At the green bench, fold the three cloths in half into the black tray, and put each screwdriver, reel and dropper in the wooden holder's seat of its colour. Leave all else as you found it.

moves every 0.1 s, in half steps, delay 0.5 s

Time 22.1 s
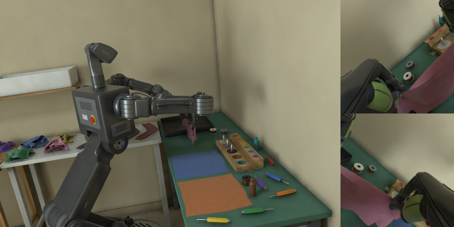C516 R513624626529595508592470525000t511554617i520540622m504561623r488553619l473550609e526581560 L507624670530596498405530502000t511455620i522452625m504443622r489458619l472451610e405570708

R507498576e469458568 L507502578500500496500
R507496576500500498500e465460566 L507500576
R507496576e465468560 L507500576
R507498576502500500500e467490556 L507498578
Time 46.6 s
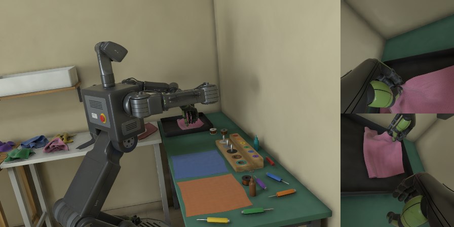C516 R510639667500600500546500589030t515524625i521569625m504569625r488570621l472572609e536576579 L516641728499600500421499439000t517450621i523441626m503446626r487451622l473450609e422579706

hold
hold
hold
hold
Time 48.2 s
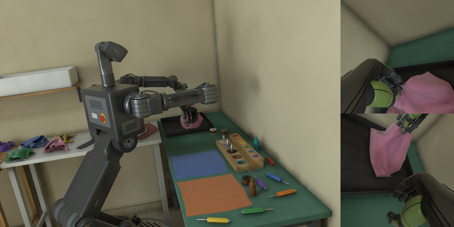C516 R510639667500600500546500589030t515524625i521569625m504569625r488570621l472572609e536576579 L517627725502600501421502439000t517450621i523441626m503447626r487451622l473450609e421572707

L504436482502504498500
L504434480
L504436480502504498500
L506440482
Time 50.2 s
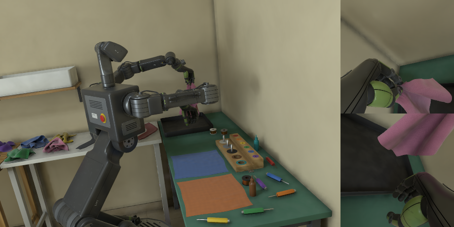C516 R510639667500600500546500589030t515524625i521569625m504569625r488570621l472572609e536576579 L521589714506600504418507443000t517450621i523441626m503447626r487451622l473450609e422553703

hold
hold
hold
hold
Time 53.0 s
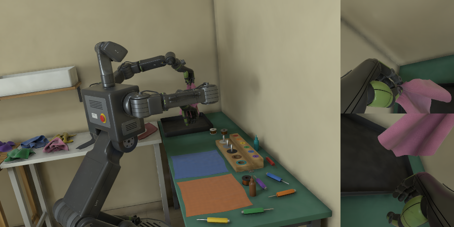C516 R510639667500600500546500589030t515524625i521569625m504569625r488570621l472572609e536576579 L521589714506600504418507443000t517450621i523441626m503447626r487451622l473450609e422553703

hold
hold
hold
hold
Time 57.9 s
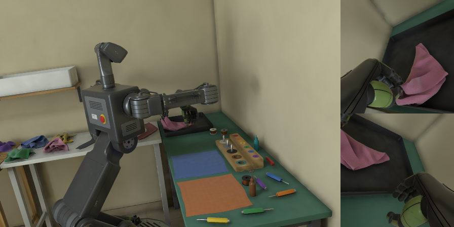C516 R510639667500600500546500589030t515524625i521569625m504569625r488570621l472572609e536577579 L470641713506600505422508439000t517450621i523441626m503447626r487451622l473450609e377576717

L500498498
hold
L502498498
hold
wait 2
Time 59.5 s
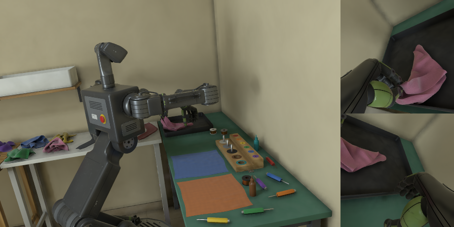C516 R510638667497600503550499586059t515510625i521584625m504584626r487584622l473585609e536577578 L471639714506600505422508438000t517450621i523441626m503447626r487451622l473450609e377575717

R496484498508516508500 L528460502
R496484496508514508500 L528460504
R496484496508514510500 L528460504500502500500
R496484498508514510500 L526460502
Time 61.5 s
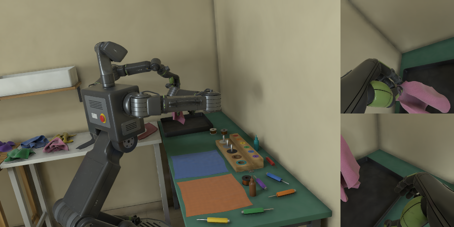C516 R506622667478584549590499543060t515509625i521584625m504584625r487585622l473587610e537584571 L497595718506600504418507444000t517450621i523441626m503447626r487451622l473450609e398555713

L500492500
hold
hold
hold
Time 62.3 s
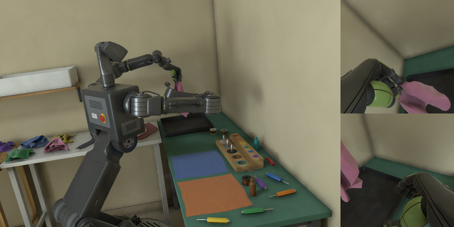C516 R504618667480577561595500531060t515509625i521584625m504584625r487585622l473587610e536587571 L501584720507600504417508445000t517450621i523442626m503447626r487451622l473450609e402551711

hold
hold
hold
hold
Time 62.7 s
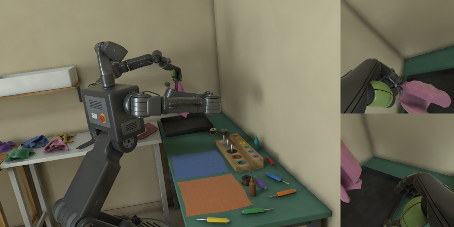C516 R504618667480577561595500531060t515509625i521584625m504584625r487585622l473587610e536587571 L501584720507600504417508445000t517450621i523442626m503447626r487451622l473450609e402551711

hold
hold
hold
hold
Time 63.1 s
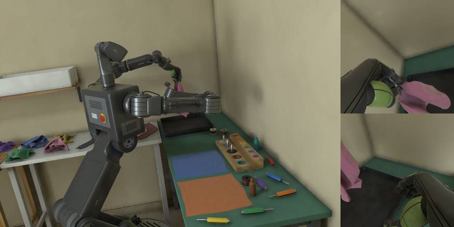C516 R504618667480577561595500531060t515509625i521584625m504584625r487585622l473587610e536587571 L500584720507600504417508445000t517450621i523442626m503447626r487451622l473450609e401551711

hold
hold
hold
hold
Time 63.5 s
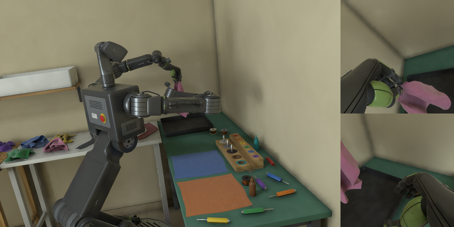C516 R504618667480577561595500531060t515509625i521584625m504584625r487585622l473587610e536587571 L500584720507600504417508445000t517450621i523442626m503447626r487451622l473450609e401551711

hold
hold
hold
hold
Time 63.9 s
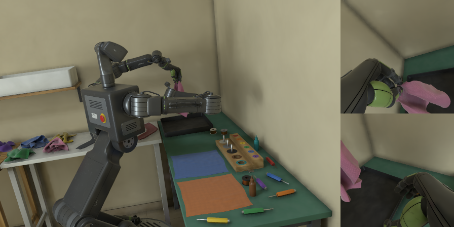C516 R504618667480577561595500531060t515509625i521584625m504584625r487585622l473587610e536587571 L500584720507600504417508445000t517450621i523442626m503447626r487451622l473450609e402551711

hold
hold
hold
R498498500500502500500t500502500i500498500m500498500r500498500l500499500
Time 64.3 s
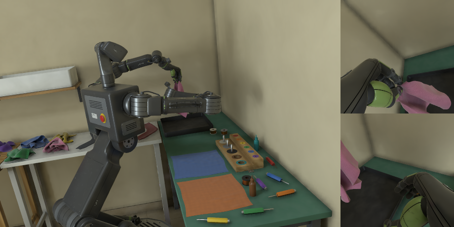C516 R504618667480577561595500531060t515509625i521584625m504584625r487585622l473587610e536587571 L500584720507600504417508445000t517450621i523442626m503447626r487451622l473450609e402551711

Rt500506500l500498500 L500496498
R498500500502502500500t500501500i500499500m500499500 L500496496500498500500
R498502500504504500500t500500499m500499500 L502494492502496500500
R498504502506506500500t500499500 L504492490502494500500
R498506504508510500500 L504490486502492500500
R498508504508512498500 L506488484502488500500
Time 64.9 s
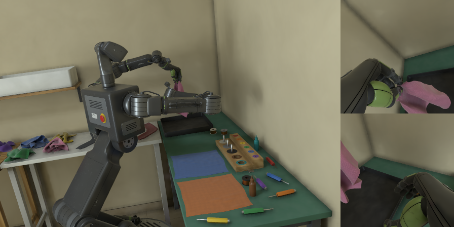C516 R504618667481577561595500530058t515510625i521583625m504583626r488584622l473586610e536587572 L500584720507600504417508445000t517450621i523442626m503447626r487451622l473450609e402551711

R498508506510512498500 L506488484502486498500
R498508506512514498500 L508488482500486498500
R496508508512516498500e494512522 L508486480500488500500
R496510508510514500500e496480530 L508484482502486500500
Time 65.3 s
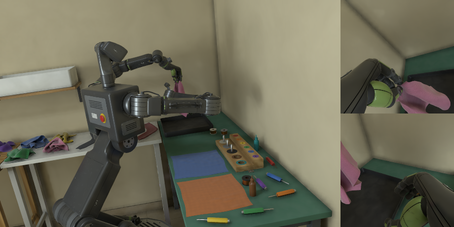C516 R504619668483575565596499526056t515511624i521582625m504582626r488583622l473585610e536588572 L501583718507600505419508442000t517450621i523441626m503447626r487451622l473450609e403550710

R500510508510514498500e500442538 L506486482502486498500
R502508506512516498500e496432544 L506488482502486498500
R500508506512516498500e490438548 L508486482502486498500
R500508506510514498500e484454548 L508486482502486500500e522482482
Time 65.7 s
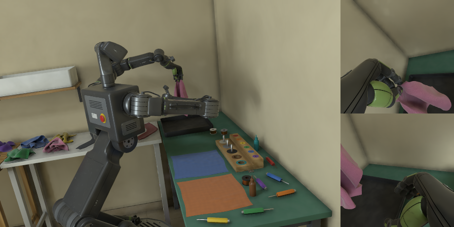C516 R504621670491569571599496516056t515512624i521582625m504582626r488583622l473585610e534592576 L503581715507600506425509434000t517450621i523441626m503447626r487451622l473450609e406548708

R500508506510514498500e482468544 L508488480502486500500
R498506508512514498500e480480544 L508484480502486498500
R498510508510514500500e480494540 L508488480502486498500
R498508508510514500500e480500536 L508486482502486500500
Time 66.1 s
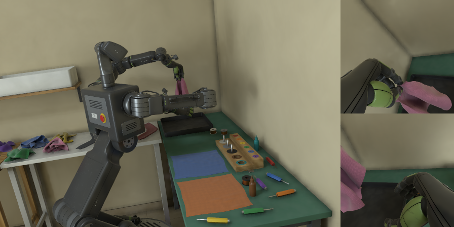C516 R505624672500563578600495504056t515512624i521582625m504582626r488583622l473585610e534583584 L505578711507599509433511427000t517450621i523441626m503447626r487451622l473450609e410545705

R498510508510516498500e480504536 L506488482500486500500
R496510508512514498500e476510536 L506488482500486500500
R496510508512514500500e480512530 L508486480502486498500
R498508508510514500500e478518528 L508486480502486498500
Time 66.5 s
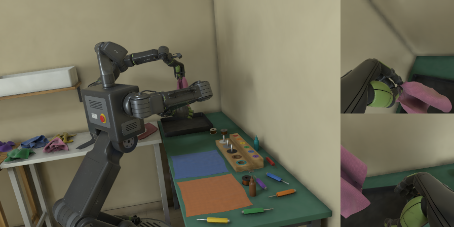C516 R505626674510557582600494493056t515512624i521582625m504582626r488583622l473585610e530576594 L507576707506599511441512420000t517450621i523441626m503447626r487451622l473450609e415541701

R498510506510514498500e480518526 L508488482502486500500
R498510508512514498500e478520526 L508486482502486500500
R496510508512514500500e476512528 L508488480502486500500
R496506508512514500500e472500532 L508484482502486498500
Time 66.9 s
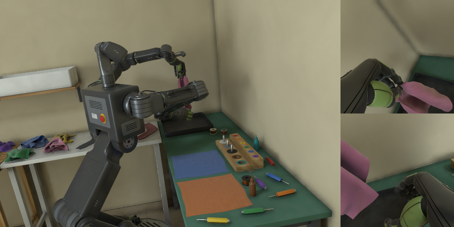C516 R505629677519550585598494481056t515512624i521582625m504582626r488583622l473585610e525576602 L509573704505599512450513414000t517450621i524441626m503447626r487451622l473450609e420539697

R498508508510516498500e472498532 L506488482502486498500
R498508510510514498500e472508528 L506488482502486498500
R498508510510514500500e476512522 L506488482502486500500
R498508506510512500500 L506488484500488500500
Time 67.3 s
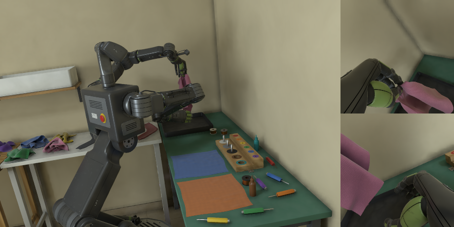C516 R505631679529543585595496469056t515512624i521582625m504582626r488583622l473585610e521580608 L511571700505599514460514410000t517450621i524441626m503447626r487451622l473450609e425536692

R498506504508510498500 L506492486500490500500
R498504504506508498500 L504492490502492500500
R498502502504504500500e498516500 L502492494
R498500500502502500500e500514498 L500494494500498498500
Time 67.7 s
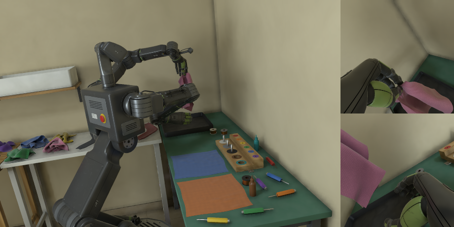C516 R505633681539536585591498459056t515512624i521582625m504582626r488583622l473585610e515581615 L513568697504599516470516406000t517450621i524441626m503447625r487451622l473450609e430535687

R498500500e500510498 L498496496500498498500
hold
hold
hold
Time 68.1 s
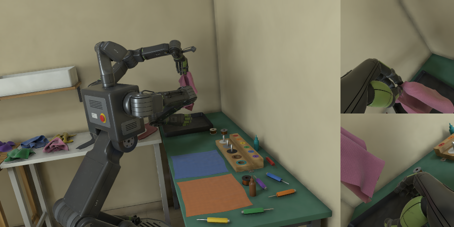C516 R506635682546531583588500452056t515512624i521582625m504582626r488583622l473585610e511584618 L514567694503599517477517404000t517450621i524441627m503447625r487451622l473450609e433534682

hold
hold
hold
hold
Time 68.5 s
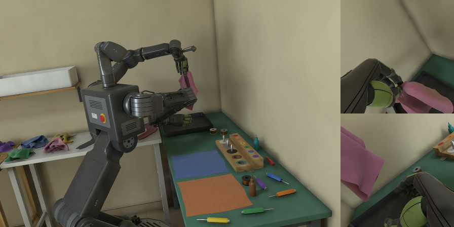C516 R505635682546531583587500451056t515512624i521582625m504582626r488583622l473585610e511586617 L514567694503599517478517404000t517450621i524441627m503447625r487451622l473450609e434534682

hold
hold
hold
hold
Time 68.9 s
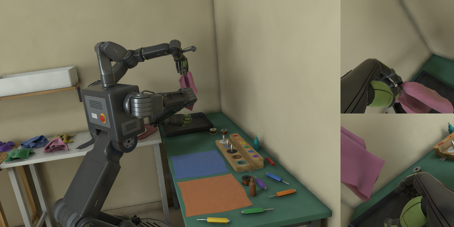C516 R505635682546531583587500451056t515512624i521582625m504582626r488583622l473585610e511586617 L514567694503599517478517404000t517450621i524441627m503447625r487451622l473450609e434534682

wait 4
R500498502
R504498506502500500500
R508498512
R510500516502500498500
R512502522504500498500e498510500
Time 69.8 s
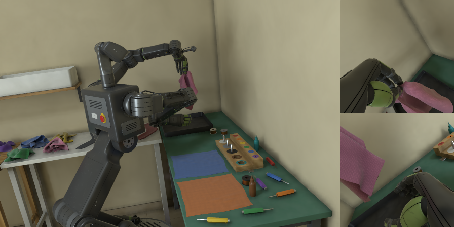C516 R505635682546531583587500451056t515512624i521582625m504582626r488583622l473585610e511586617 L514567694503599517478517404000t517450621i524441627m503447625r487451622l473450609e434534682

R514504526504500498500e496514500
R518502526504500498500e492504506
R518500526504500498500
R516502526504500498500
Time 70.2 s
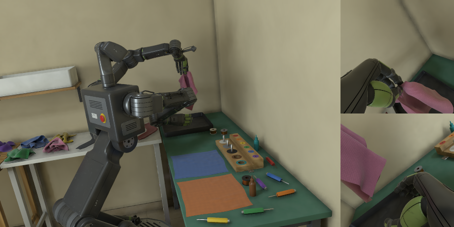C516 R507635685547530583587500451056t515512624i521582625m504582626r488583622l473585610e511586617 L514567694503599517478517404000t517450621i524441627m503447625r487451622l473450609e434534682

R516502526504500498500
R514502524504498498500
R512500520504498498500
R508498514502500498500
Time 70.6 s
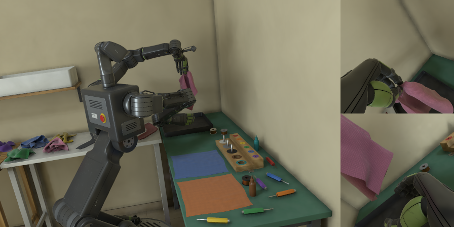C516 R511636691547527584587500451056t515512624i521582625m504582626r488583622l473585610e509588618 L514567694503599517478517404000t517450621i524441627m503447625r487451622l473450609e434534682

R504498506
R502498502
hold
hold
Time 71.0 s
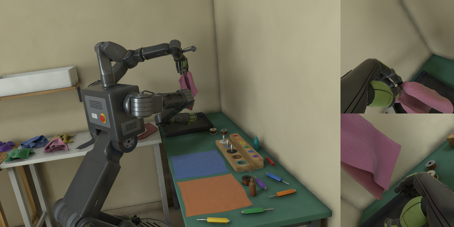C516 R515638696547523585587500451056t515512624i521582625m504582626r488583622l473585610e507589620 L514567694503599517478517404000t517450621i524441627m503447625r487451622l473450609e434534682

hold
R498494498t500505500i500495500m500495500r500495500l500497500
R498492498
R498486498i500495500m500495500r500495500l500497500
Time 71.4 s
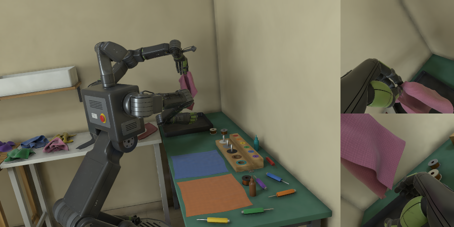C516 R516638698548523585587500451056t515512624i521582625m504582626r488583622l473585610e506589621 L514567694503599517478517404000t517450621i524441627m503447625r487451622l473450609e434534682

R498478498t500509499i500496499m500497499r500498500l500497500
R500474498t500501500i500499500m500499500
R500472498
R500470498
R500472498t500499500e508492496
R498474498e508496494
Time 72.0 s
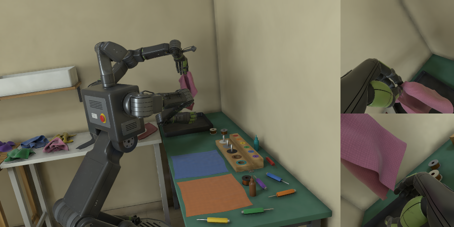C516 R516636698548523585587500451047t515516625i521578625m504577626r488578622l473582610e507588621 L514567694503599517478517404000t517450621i524441627m503447625r487451622l473450609e434534682

R498478498e504496498
R500482500e502498496
R500490500e504500496
Re502498498
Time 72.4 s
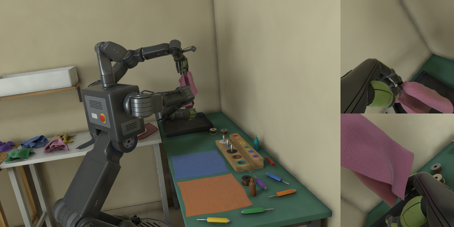C516 R516630698547523585587500451044t515518624i521577625m504576626r488577622l473579610e508584620 L514567694503599517478517404000t517450621i524441627m503447625r487451622l473450609e434534682

R498498498
hold
hold
hold
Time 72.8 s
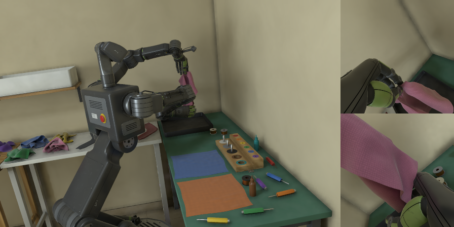C516 R516626698547523585587500451044t515518624i521577625m504576626r488577622l473579610e510583619 L514567694503599517478517404000t517450621i524441627m503447625r487451622l473450609e434534682

hold
hold
hold
hold
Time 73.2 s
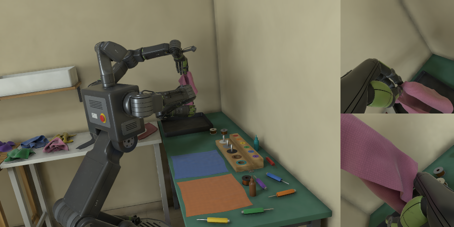C516 R516625698547523585587500451044t515518624i521577625m504576626r488577622l473579610e510583619 L514567694503599517478517404000t517450621i524441627m503447625r487451622l473450609e434534682

Rt500505500i500495500m500495500r500495500l500497500
hold
Rt500505500i500495500m500494500r500495500l500497500
Rt500504500i500495500m500494500r500495500l500497500
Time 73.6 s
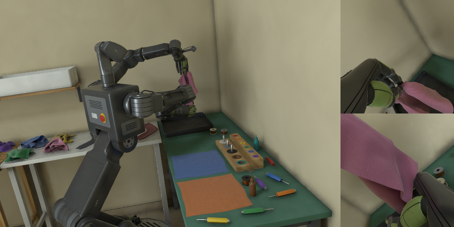C516 R516625698547522585587500451044t515518624i521577625m504576626r488577622l473579610e510583619 L514567694503599517478517404000t517450621i524441627m503447625r487451622l473450609e434534682

Rt500504500i500495500m500494500r500495500l500497500
Rt500504500i500495500m500494500r500495500l500497500
Rt500504500i500494500m500494500r500495500l500497500
Rt500504500i500494500m500494500r500495500l500496500
Rt500505500i500494500m500494500r500495500l500496500
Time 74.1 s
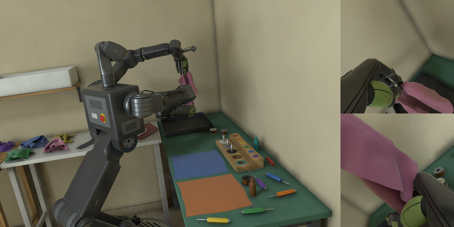C516 R516625698547522585587500451034t515522624i521572625m504571626r488572622l473576610e510583619 L514567694503599517478517404000t517450621i524441627m503447625r487451622l473450609e434534682

Rt500505500i500494500m500494500r500495500l500495500
Rt500505500i500494500m500494500r500495500l500495500
Rt500505500i500494500m500494500r500495500l500494500
Rt500505500i500494500m500494500r500495500l500494499
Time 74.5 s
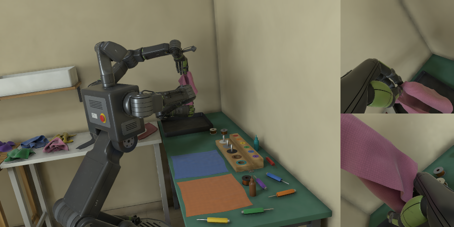C516 R516625698547522585587500451022t515527625i521565626m504563626r488566622l473573610e510583619 L514567694503599517478517404000t517450621i524441627m503447625r487451622l473450609e434534682

Rt500505500i500494500m500494500r500494500l500494499
Rt499505500i500493499m500495500r500494500l500494500
Rt499505500m500497499r500494500
Rt500507499m500498499r500495500l500495500
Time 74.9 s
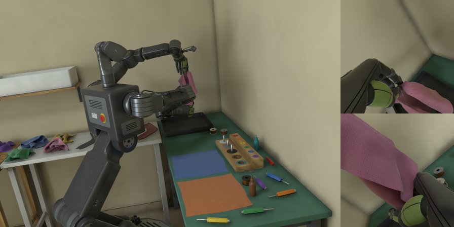C516 R516625698547522585587500451009t515533625i521557626m504555626r488559622l472567610e510583619 L514567694503599517478517404000t517450621i524441627m503447625r487451622l473450609e434534682

Rt500509499l500494500
Rt502515495i499492497m500496498l500493500
Rt504530486i498484493m501491495
Rt506542475i497476488m502487493
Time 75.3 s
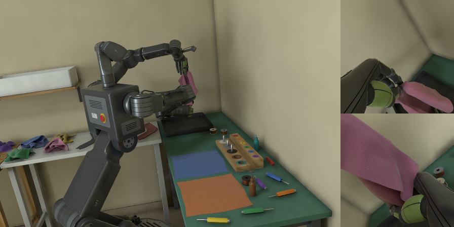C516 R516625698547522585587500451000t515538625i521551626m504548626r487552622l472559609e510583619 L514567694503599517478517404000t517450621i524441627m503447625r487451622l473450609e434534682

Rt507541475i498475488m502488493
hold
hold
hold
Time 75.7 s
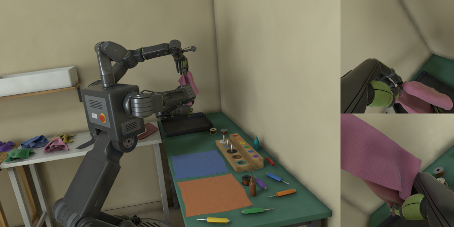C516 R516625698547522585587500451000t515540626i522551626m504548626r487547622l472552610e510583619 L514567694503599517478517404000t517450621i524441627m503447625r487451622l473450609e434534682

hold
hold
hold
hold
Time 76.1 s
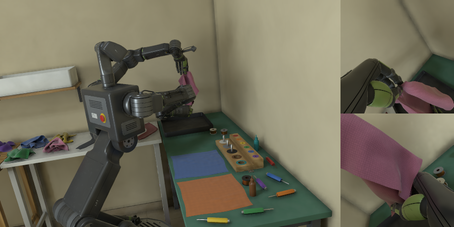C516 R516625698547523585587500451000t515543624i521550626m503545625r487547622l472549609e510583619 L514567694503599517478517404000t517450621i524441627m503447625r487451622l473450609e434534682

hold
hold
hold
hold
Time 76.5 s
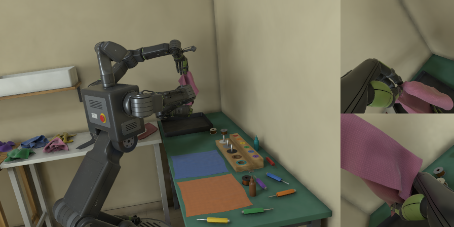C516 R516625698547523585587500451000t515543624i521550626m503545625r487547622l472549609e510583619 L514567694503599517478517404000t517450621i524441627m503447625r487451622l473450609e434534682

hold
hold
hold
hold
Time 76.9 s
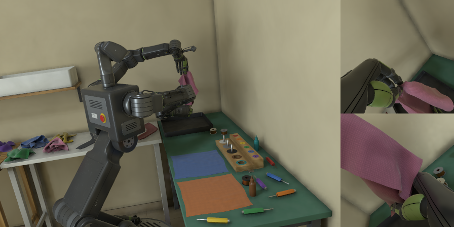C516 R516625698547523585587500451000t515543624i521550626m503545625r487547622l472549609e510583619 L514567694503599517478517404000t517450621i524441627m503447625r487451622l473450609e434534682

hold
hold
hold
hold
hold
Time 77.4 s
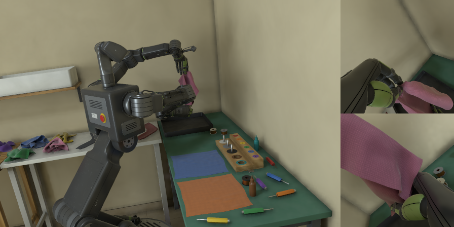C516 R516625698547523585587500451000t515543624i521550626m503545625r487547622l472549609e510583619 L514567694503599517478517404000t517450621i524441627m503447625r487451622l473450609e434534682

hold
R498498496 L498498500
R498496494498498500500 L496500504500502500500
R496496490496494500500e508484496 L492502512500506500500
